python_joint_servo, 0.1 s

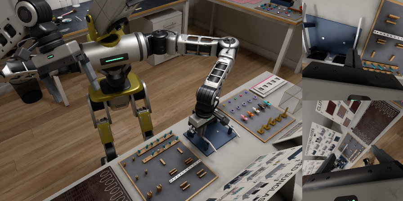R joints 123 41 -72 95 -75 103 -93, 431 -152 433, 40 19 -90, -36 -87 -34, 110. L joints 90 58 -97 108 88 -84 66, 422 258 75, 0 0 -100, 28 -96 0, 3. Torso joints 345. Base. Camera 935 -95 799, -72 21 -66, 32 94 -5
right.servo_j([2.139, 0.714, -1.262, 1.663, -1.309, 1.802, -1.626])
right.gripper.move(0.110)
left.servo_j([1.575, 1.013, -1.695, 1.887, 1.539, -1.458, 1.159])
left.gripper.move(0.003)
torso.move(0.345)
base.move(0.000, 0.000, 0.000)

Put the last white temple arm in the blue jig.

left.servo_j([1.562, 1.011, -1.699, 1.883, 1.528, -1.447, 1.159])
left.gripper.move(0.000)
